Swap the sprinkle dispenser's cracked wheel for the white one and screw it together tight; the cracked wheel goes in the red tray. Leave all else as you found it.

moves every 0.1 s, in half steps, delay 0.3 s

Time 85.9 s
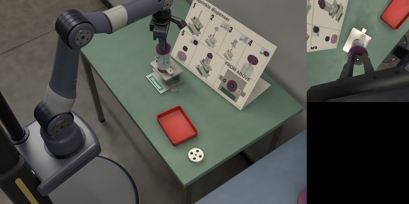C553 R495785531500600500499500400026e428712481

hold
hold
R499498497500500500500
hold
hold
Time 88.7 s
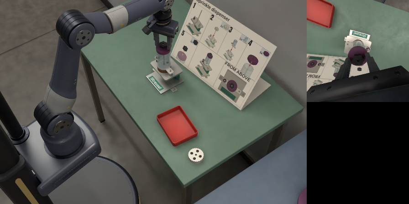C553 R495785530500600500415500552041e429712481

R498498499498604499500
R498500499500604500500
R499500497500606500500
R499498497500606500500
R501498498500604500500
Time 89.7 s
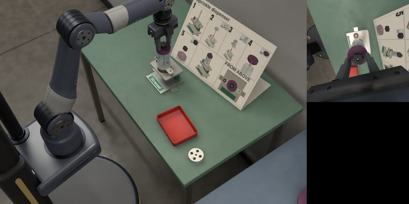C553 R495785530500600500584500555041e429712481

hold
hold
hold
R501500498500500500460
hold
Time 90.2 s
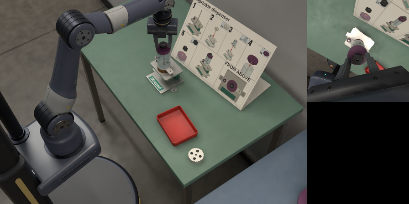C553 R495785530500600500599500490041e429712481

hold
hold
hold
hold
R501498498500476500500
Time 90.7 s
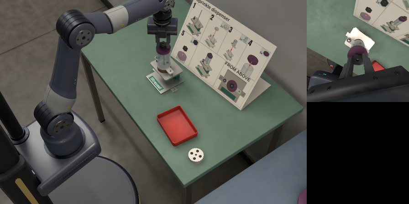C553 R495785530500600500599500490026e429712481

R501498498500434500500
R501498498501408498500
R499496497501400498500
R499496497502398501500
R499496497502396501500
R499496497503398499500
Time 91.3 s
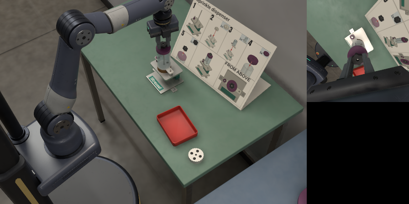C553 R495785530500600499592501540026e429712481

R499496497503398499500
R499494497502398501500
R497494496502400501500
R497494496502396501500
R497494496502398501500
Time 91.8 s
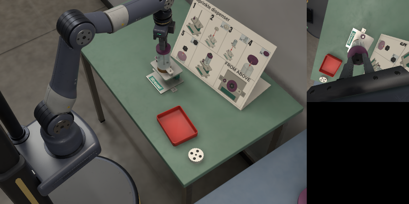C553 R495785531500600499508501600026e429712482

R497494496502396501500
R498494495504396502500
R498492495504396502500
R498492495502398501500
R498492495502396501500
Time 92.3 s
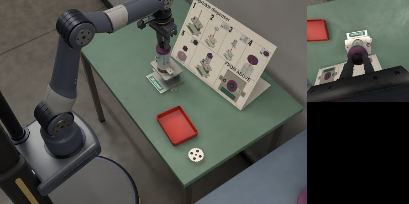C553 R495785531501600499421501561026e428712481

R500492496502398501500
R501492494502398501500
R501490494502398501500
R501490494502398501500
R501490494502400501500
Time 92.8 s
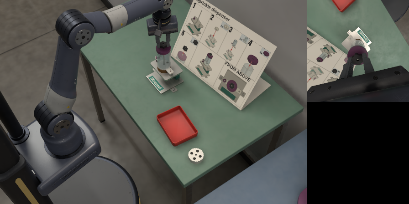C553 R495785531501600500405501468026e428712481

R502496496500420500500
R500498496498462499500
hold
R502498496500500500500
hold
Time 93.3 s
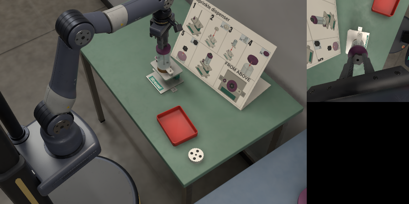C553 R495784531500600500452500412026e428712481

hold
R502476496
R501456494500504500500
R493456486500524500500
R484472477500546500500
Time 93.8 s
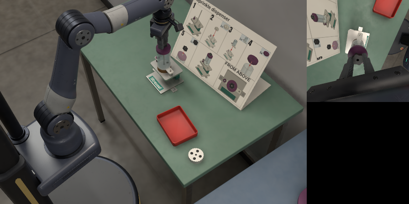C553 R495783531500600501453500412026e428712481

R476484467498570499500
R472494460497584501500
R469514457499592502500
R468534454500596500500
R468558454500594500500
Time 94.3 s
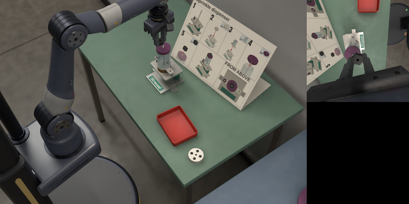C553 R491775525501600500421501438026e424709477

R471576458499590502500
R474590461499580502500
R474596466498572499500
R477596469498564499500
R480598471500560500500
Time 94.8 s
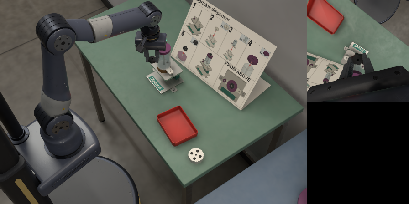C553 R484790513500600500402500521026e417706470

R483592474500552500500
R482586476500548500500
R485576480500542500500
R488570483500534500500
R493560488500522500500
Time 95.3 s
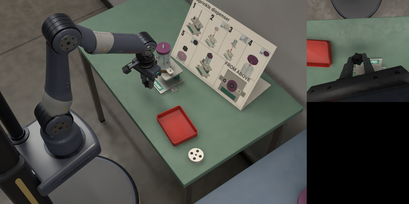C553 R478817506500600500429500570026e420707472

R494548493500512500500
R497534496
R498524499
hold
R500502500
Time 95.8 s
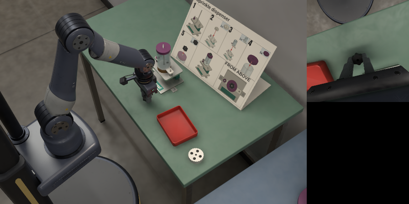C553 R476834503500600500448500585026e429711476

hold
hold
R501502498
R499504497
hold
R498504499
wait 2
R498502499500500500540
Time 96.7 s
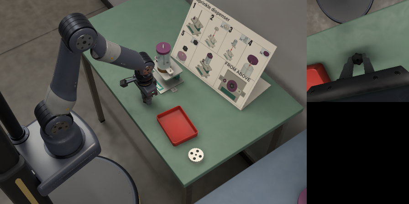C553 R476837503500600500447500585026e431712477

R498500499500500500540
R498500499500500500540
R501494498500500500540
R501476498500502500535
R504456497499506502500
R516436485496522509500
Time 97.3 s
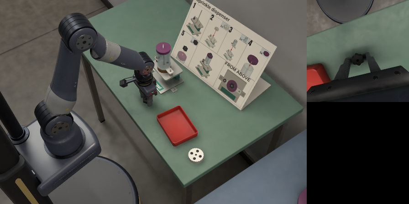C553 R476837503500600500447501585049e431712477

R531424472494542517500
R544424463493560523500
R552428460493572530500
R551432466496578533500
R545432479502578534500
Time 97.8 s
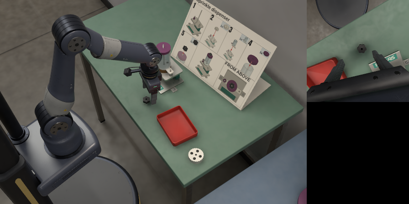C553 R481821498491600498469500595079e427709472

R538430498507580532500
R532432517511580529500
R523432540515580529500
R517430559520578527500
R511430576525578523500
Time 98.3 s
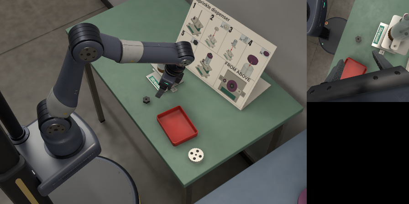C553 R494800494464591520548500588079e439714466

R507432585526578519500
R505444580525568514500
R505460569523558508500
R502490547514536504500
R499510530506516501500
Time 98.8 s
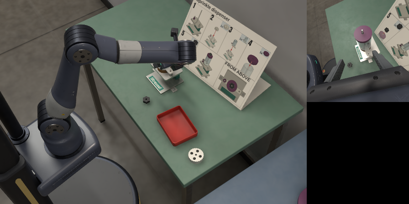C553 R496783512474577558592501540079e435711464

R500512513
R498504504502502501500
hold
hold
R498516508501500498500
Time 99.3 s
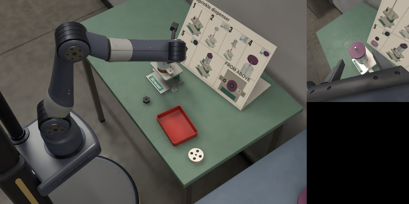C553 R497782522487571569598501518079e429709464

R496536518
R492550527499500497500
R491558533
R490554531
R493548525
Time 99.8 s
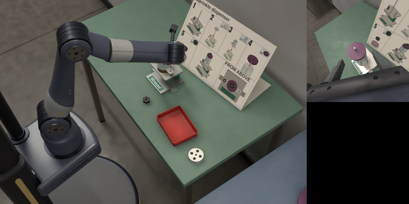C553 R496787525487571570598500518079e430709465

R494538517
R496526514
R497512505
hold
hold
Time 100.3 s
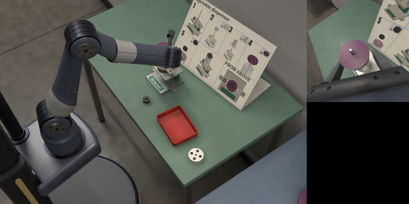C553 R495800532488571570598499518079e435712469

hold
R500498500500500500460
R500498500500500500460
R498500499500500500460
R498500499500500500460
R500498500500500500460
R498498499500500500490
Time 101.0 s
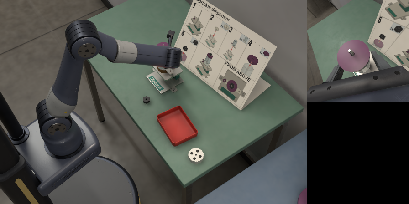C553 R494801533488571570598499518070e436713470

R499488497500500500490
R499468497500500500490
R500446500
R500426500
R500416500502498501500
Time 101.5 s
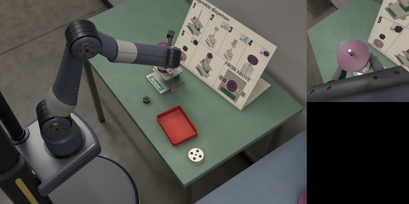C553 R494801533488571569598499518056e435712470

R500414500
R500412500
R498416499
R500418500
R500424500
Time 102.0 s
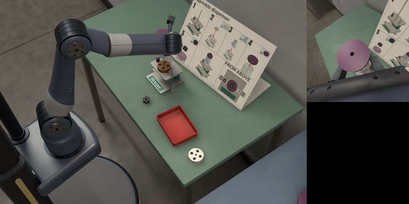C553 R495779533487571569598500519056e427708467

R483444499
R455472497
R431494496
R416504496
R418522495
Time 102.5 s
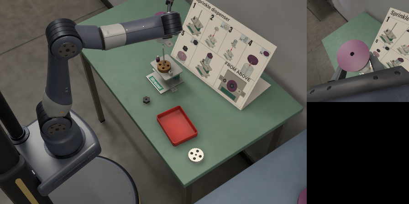C553 R492760533487571569598500518056e419706465

R427550495
R443574495
R455586497
R464592496
R471596495
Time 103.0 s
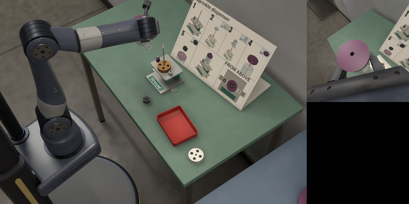C553 R473766532487571570598499518056e405703460

R478596496
R479598497
R481594498498502499500
R482588496
R485580495
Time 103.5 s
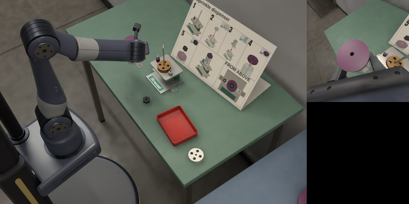C553 R463792531487570570598500519056e408703462

R488572497
R490562498
R495550497
R498538499
R499526497
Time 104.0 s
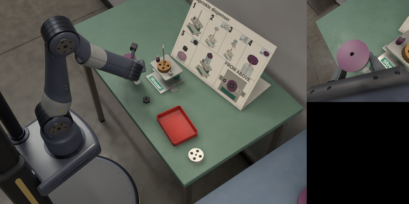C553 R459818531488571570598499518056e424708470

R499514497
R499506497
hold
hold
R500498500500500500522
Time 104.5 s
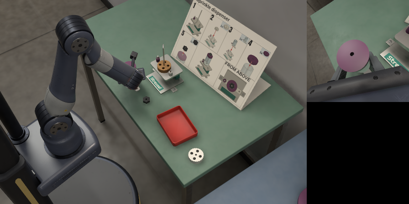C553 R458826531488570570598499518056e429710473

R500496500
hold
R499494497
R502480486
R505462469
R508440455
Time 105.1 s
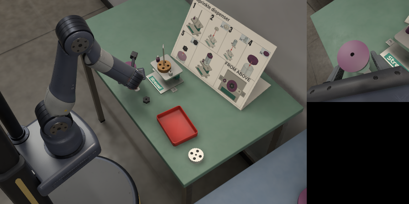C553 R458825531488570570598499518076e429710473

R509424451
R510424465
R515432483
R538450494
R564468495
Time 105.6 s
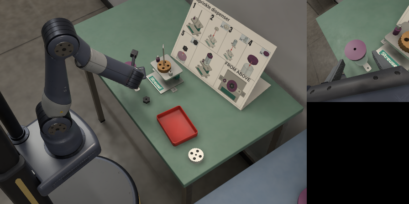C553 R460813522488571570598499518078e418705464

R587482494
R598492493
R603498493
R596500494
R575504500
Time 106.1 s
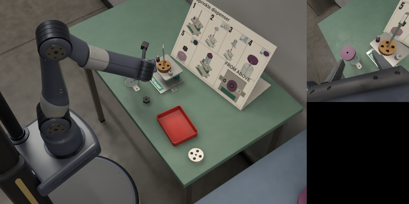C553 R473801519488571569598499518078e418705462

R549510508
R518528528
R497546549
R491550553
R490546544
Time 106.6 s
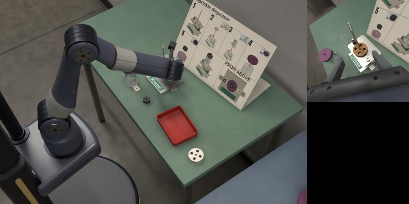C553 R496802519487571569598500518078e436712465

R492536532
R495524520
R498512510
hold
hold
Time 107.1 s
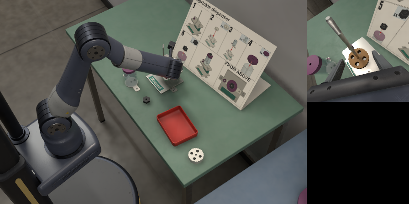C553 R495814531487571569598500518078e442717471

hold
R499498497500500500460
R499498497500500500460
R498498499500500500460
R498498499500500500460
R498500499500498500460
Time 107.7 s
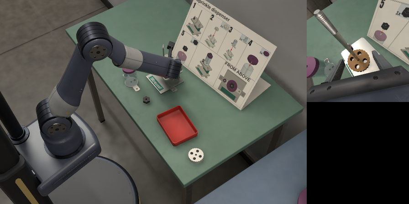C553 R495816532488571570598499518075e443717472

R498500499500498500490
R498486499500500500490
R498462499500500500490
R498436499
R498420499502500501500
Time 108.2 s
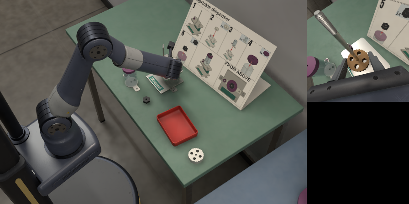C553 R495815532487571569598499519057e443717472

R500414500
R500412500
R500410500
R500412500
R500420500
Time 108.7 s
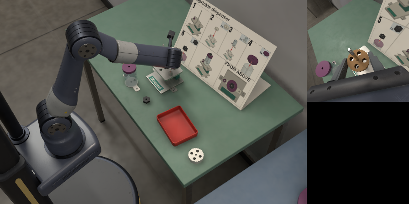C553 R495799532487571570598500518057e435712469

R498428499
R500450485500506500500
R505482460500516500500
R507514437502524501500
R508534422500530500500
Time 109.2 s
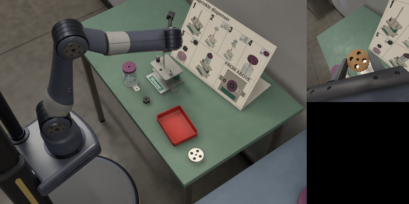C553 R494776532487571569598500518057e426708467

R509546416498534499500
R508554411498536499500
R508556411500536500500
R508556411500534500500
R509556409497534501500
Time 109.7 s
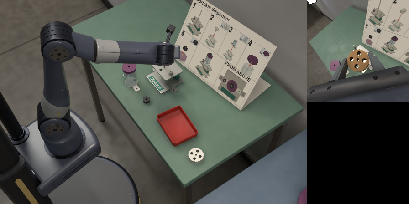C553 R497780515504570571600500494057e419705460

R509556409497536501500
R508556411498536499500
R507556410498536499500
R507556410499534502500
R508552417499532502500
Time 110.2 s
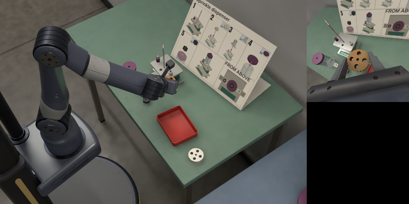C553 R499796491527570566592500462057e416704455

R507542433498526499500
R503530451498520499500
R503516470500512500500
R501506487
hold
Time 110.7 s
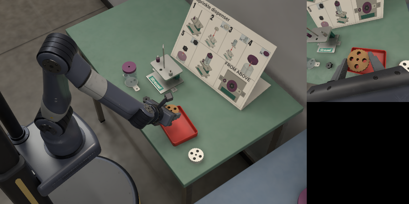C553 R502810468546570555577500436057e421706450

hold
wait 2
R501498503
R500498504
hold
hold
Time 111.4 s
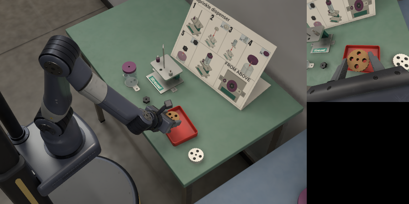C553 R502812464548570552573500432057e422706448

hold
R508516511
R521532521
R529546527497502501500
R527554528
R518558519
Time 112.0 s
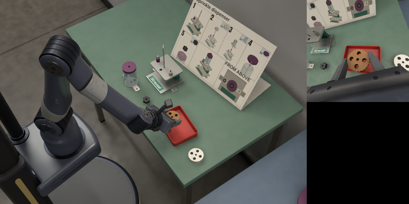C553 R503814466548570552573500432057e424707449

R506556507
R499544502
R497534501
R498524499
R498518499
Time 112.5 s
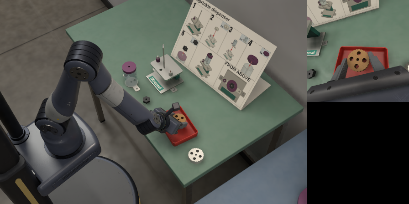C553 R509828471549571551573500431057e439714449

R500510500
hold
hold
R498504499499500502511
hold
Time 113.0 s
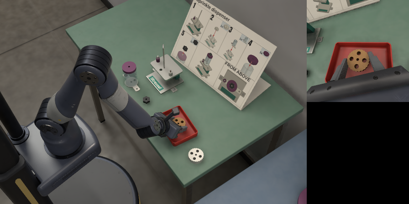C553 R509834471549570551573499431057e444717448

R499500502
R499494502
R498476499
R498458495
R500452487501494498500
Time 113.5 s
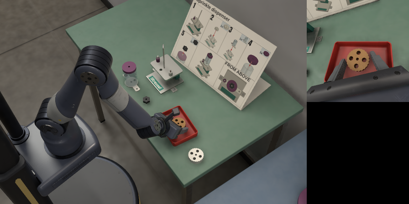C553 R509834471549571551573500431068e444717448

R507456475501484498500
R520462452502466501500
R529472429502450501500
R533482416500444500500
R534488414501442498500
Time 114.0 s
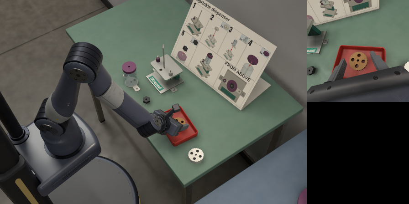C553 R509825468546571554576499435068e437713447

R533492410501442498500
R531494411500444500500
R529496414500444500500
R527500429500448500500
R518508453501462498500
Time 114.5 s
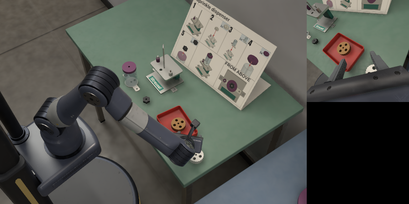C553 R517820446513571569598499482068e450725432

R511514476501478498500
R505508494500490500500
R501502503
hold
hold
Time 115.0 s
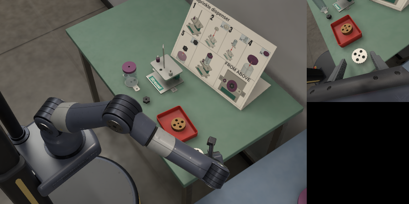C553 R523821428485571569598500522068e464744422

hold
hold
R495516511501500498512
R492534523
R490546531
R490548531500500500500
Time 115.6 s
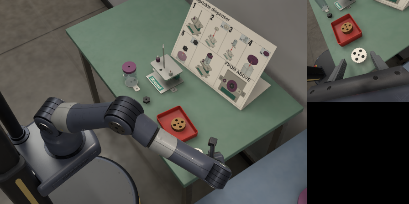C553 R523823429484571569597500523072e465745422

R491540524
R494528517
R496514509
hold
hold
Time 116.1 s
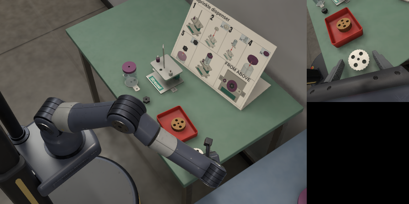C553 R522834436484571569597500523080e466747424

hold
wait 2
R499500502500500500460
R499500502500500500460
R498498499500500500460
R498498499500500500460
